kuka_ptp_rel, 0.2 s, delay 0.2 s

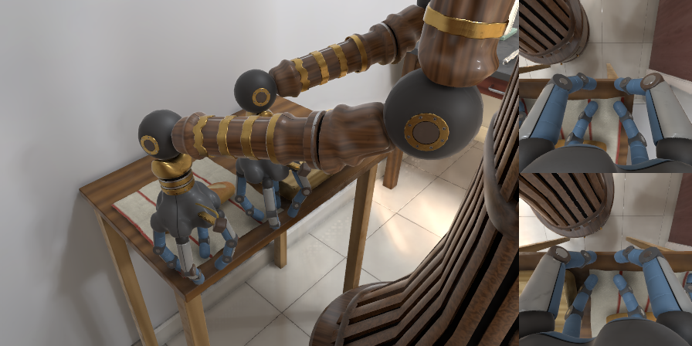R joints -80 3 40 77 7 -83 19, 378 86 22, -15 7 -99, 93 34 -12, 52, tips 0 -36 179, 36 0 179, 0 35 179, -35 0 179. L joints -64 -4 61 81 0 -88 -67, 465 274 22, -15 7 -99, -33 94 12, 50, tips 0 36 179, 36 0 179, 1 -34 178, -35 1 178. Torso joints 687. Base. Camera 124 756 679, 31 -73 -61, -93 -37 -4

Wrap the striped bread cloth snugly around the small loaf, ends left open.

R: PTP_REL {A1 0.21, A2 0.31, A3 0.07, A4 -0.40, A5 -0.22, A6 0.13, A7 -0.25}
R: GRIP(41.1)
R: SET_thumb({thumb_x 0.0, thumb_y 2.0, thumb_z 0.0})
R: SET_index({index_x -2.0, index_y 0.0, index_z 0.0})
R: SET_middle({middle_x 1.0, middle_y -3.1, middle_z 0.0})
R: SET_ring({ring_x 2.1, ring_y 0.0, ring_z -0.1})
L: PTP_REL {A1 -0.04, A2 -0.01, A3 -0.13, A4 0.23, A5 0.03, A6 -0.23, A7 0.17}
L: GRIP(42.0)
L: SET_thumb({thumb_x 0.0, thumb_y -2.0, thumb_z 0.0})
L: SET_index({index_x -3.0, index_y 0.0, index_z 0.0})
L: SET_middle({middle_x 0.0, middle_y 1.9, middle_z 0.0})
L: SET_ring({ring_x 3.0, ring_y 0.9, ring_z 0.0})
